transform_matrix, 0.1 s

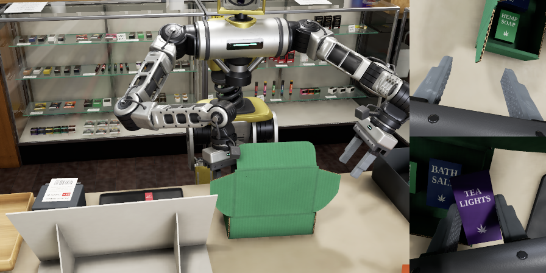R 478 -123 116, 17 6 -98, 36 -93 0, 40. L 570 169 218, -2 -50 -87, -100 3 0, 60. Base. Camera 1477 -344 818, -87 14 -47, 15 99 0
right matrix: 0.919 0.357 0.167 0.478 0.352 -0.934 0.060 -0.123 0.178 0.004 -0.984 0.116; gripper: 0.040
left matrix: -0.027 -0.999 -0.018 0.570 -0.866 0.033 -0.499 0.169 0.499 0.002 -0.867 0.218; gripper: 0.060
base: 0.000 0.000 0.000

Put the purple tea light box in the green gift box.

right matrix: 0.963 0.208 0.174 0.479 0.205 -0.978 0.034 -0.102 0.177 0.003 -0.984 0.116; gripper: 0.030
left matrix: -0.027 -0.999 -0.018 0.570 -0.866 0.033 -0.499 0.169 0.499 0.002 -0.866 0.218
